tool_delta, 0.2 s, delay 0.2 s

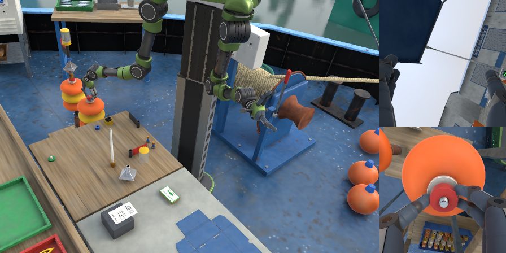R -555 1305 1858, 0 100 0, 87 0 -50, 33, tips 0 -25 145, 12 25 146, -12 25 146. L 410 746 1069, 25 -59 -77, 18 81 -56, 126, tips 0 75 145, 12 -74 147, -12 -74 147. Base. Camera 2178, 6 63 78, 100 -10 0

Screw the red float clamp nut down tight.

R500501500500500561485t500513496i500489497m500488497 L499500500500500500500 B500500500
